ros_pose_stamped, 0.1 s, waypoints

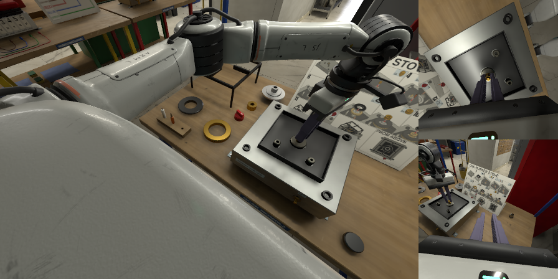R 455 -336 1114, 73 39 -56, 47 -88 0, 19. L 528 10 924, -1 0 -100, -96 29 1, 13. Base. Camera 126 46 1300, 46 37 -81, 63 -78 0
right_pose: {position: {x: 0.4553, y: -0.3359, z: 1.1136}, orientation: {x: -0.857, y: -0.213, z: -0.455, w: 0.115}}
right_gripper: {position: 0.0194}
left_pose: {position: {x: 0.5283, y: 0.0099, z: 0.9241}, orientation: {x: 0.594, y: -0.804, z: -0.004, w: 0.004}}
left_gripper: {position: 0.0128}
base: {forward: 0.0000, left: 0.0000, turn_left: 0.000}

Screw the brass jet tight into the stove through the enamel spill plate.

right_pose: {position: {x: 0.4553, y: -0.3365, z: 1.1136}, orientation: {x: -0.857, y: -0.213, z: -0.455, w: 0.115}}
left_pose: {position: {x: 0.5296, y: 0.0087, z: 0.9246}, orientation: {x: 0.195, y: -0.981, z: 0.001, w: 0.005}}
left_gripper: {position: 0.0000}
base: {forward: 0.0001, left: 0.0000, turn_left: 0.000}
